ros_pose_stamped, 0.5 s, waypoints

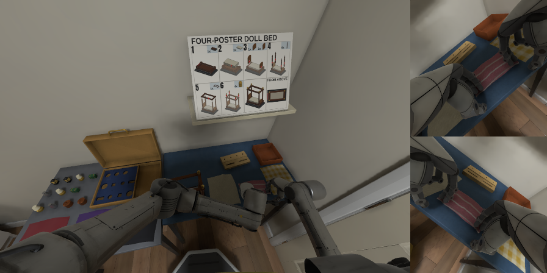R 417 -391 26, -13 6 -99, 97 23 -12, 33, tips 15 26 134, 26 75 136, 7 75 135, -11 43 71. L 405 -253 25, -12 -8 -99, -99 7 12, 32, tips 15 -26 134, 26 -75 135, 6 -75 135, -11 -43 72. Base. Head -4 45. Camera 135 -9 784, 70 -5 -71, -7 -100 0
right_pose: {position: {x: 0.4173, y: -0.3910, z: 0.0261}, orientation: {x: -0.620, y: -0.781, z: 0.018, w: 0.071}}
right_gripper: {position: 0.0330}
right_thumb: {thumb_x: 0.0145, thumb_y: 0.0260, thumb_z: 0.1341}
right_index: {index_x: 0.0258, index_y: 0.0750, index_z: 0.1356}
right_middle: {middle_x: 0.0066, middle_y: 0.0753, middle_z: 0.1355}
right_ring: {ring_x: -0.0106, ring_y: 0.0433, ring_z: 0.0710}
left_pose: {position: {x: 0.4055, y: -0.2534, z: 0.0245}, orientation: {x: 0.681, y: -0.729, z: -0.013, w: 0.073}}
left_gripper: {position: 0.0325}
left_thumb: {thumb_x: 0.0146, thumb_y: -0.0263, thumb_z: 0.1339}
left_index: {index_x: 0.0255, index_y: -0.0750, index_z: 0.1353}
left_middle: {middle_x: 0.0065, middle_y: -0.0748, middle_z: 0.1352}
left_ring: {ring_x: -0.0106, ring_y: -0.0433, ring_z: 0.0717}
base: {forward: 0.0000, left: 0.0000, turn_left: 0.000}
head: {pan: -0.069, tilt: 0.785}

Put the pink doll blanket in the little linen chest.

right_pose: {position: {x: 0.4132, y: -0.3911, z: 0.0350}, orientation: {x: -0.620, y: -0.781, z: 0.018, w: 0.072}}
right_gripper: {position: 0.0328}
right_thumb: {thumb_x: 0.0140, thumb_y: 0.0258, thumb_z: 0.1343}
right_index: {index_x: 0.0261, index_y: 0.0746, index_z: 0.1359}
right_middle: {middle_x: 0.0065, middle_y: 0.0748, middle_z: 0.1357}
right_ring: {ring_x: -0.0107, ring_y: 0.0433, ring_z: 0.0711}
left_pose: {position: {x: 0.4020, y: -0.2533, z: 0.0344}, orientation: {x: 0.681, y: -0.729, z: -0.013, w: 0.073}}
left_gripper: {position: 0.0326}
left_thumb: {thumb_x: 0.0142, thumb_y: -0.0256, thumb_z: 0.1340}
left_index: {index_x: 0.0260, index_y: -0.0755, index_z: 0.1351}
left_middle: {middle_x: 0.0064, middle_y: -0.0749, middle_z: 0.1351}
left_ring: {ring_x: -0.0107, ring_y: -0.0432, ring_z: 0.0718}
base: {forward: 0.0000, left: 0.0000, turn_left: -0.001}
